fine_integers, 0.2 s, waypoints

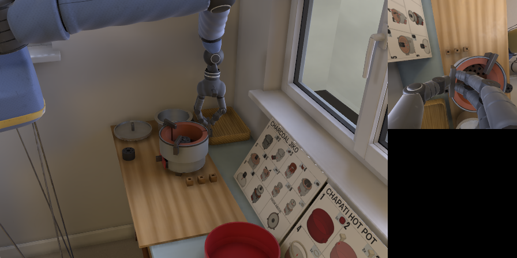R 784 -159 1012, -8 -5 -100, -87 49 5, 6, tips 0 -14 176, 15 14 178, -15 14 177. Camera -96 -1410 1847, 47 73 -50, 84 -54 1
78404,-15856,101224,15416,-26270,0,570,0,-1391,17581,1517,1430,17774,-1517,1429,17745

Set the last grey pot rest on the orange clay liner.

78782,-14730,101648,19831,-23300,48,0,0,1050,16296,1517,-487,16906,-1517,-439,16880
